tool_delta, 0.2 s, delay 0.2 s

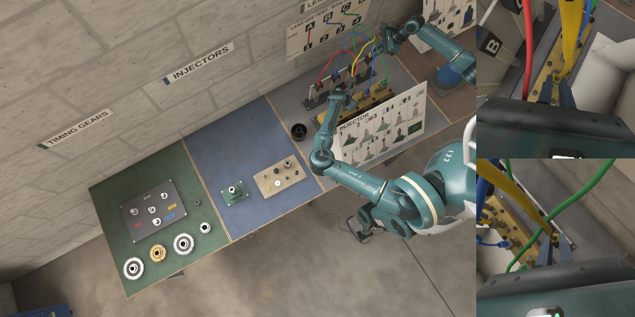R 432 1333 872, -53 85 1, 3 1 100, 14. L 317 1389 668, 39 86 34, 67 0 -75, 14. Base. Camera 1535, -13 95 28, 99 14 0

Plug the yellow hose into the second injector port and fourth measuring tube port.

R485500528501494501486 L484500526499494500486 B500500500
